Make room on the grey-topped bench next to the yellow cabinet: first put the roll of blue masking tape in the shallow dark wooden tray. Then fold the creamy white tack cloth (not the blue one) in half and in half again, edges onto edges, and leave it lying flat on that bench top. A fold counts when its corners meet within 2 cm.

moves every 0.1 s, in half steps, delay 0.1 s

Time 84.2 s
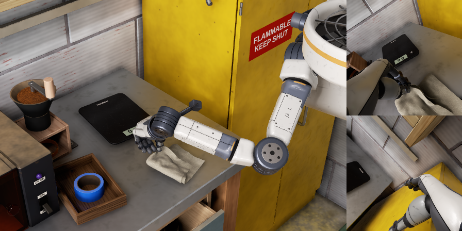C537 R514683641500600500416500555096t515488623i521606624m504606625r487607622l472604602e586652670 L492757559512598517559506420000t514458625i522448626m502452625r487453622l473451609e560727513

L524502519496500501500
L523504520494500502500
L521508519494500505500
L520510520492500506500
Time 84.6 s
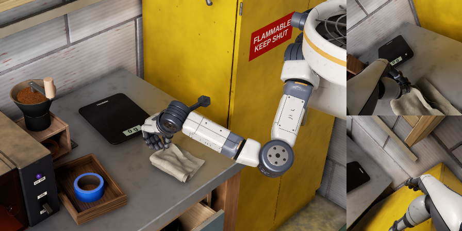C537 R514683641500600500416500555096t515488623i521606624m504606625r487607622l472604602e586652670 L497758563511599513559505419000t514458625i522448626m502452625r487453622l473451609e563728513

L518512521492500506500
L515516521494500505500
L513518518493500504500
L508510512
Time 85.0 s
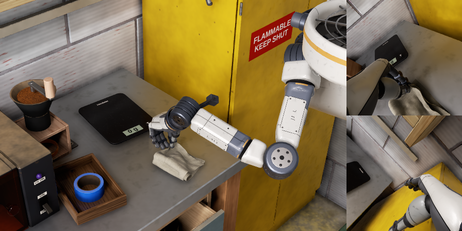C537 R514682641500600500416500555096t515488623i521606624m504606625r487607622l472604602e586652670 L501762568506600507559502419000t514458625i522448626m502452625r487453622l473451609e567730513

hold
hold
hold
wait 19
L500508506495500504500
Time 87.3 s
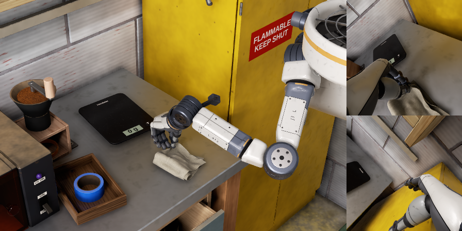C537 R514682641500600500416500555096t515488623i521606624m504606625r487607622l472604602e586652670 L502762568506600507559502419000t514458625i522448626m502452625r487453622l473451609e567730513

L499514511492500506500
L500516513491500508500
L502514509491500508500
L501508504
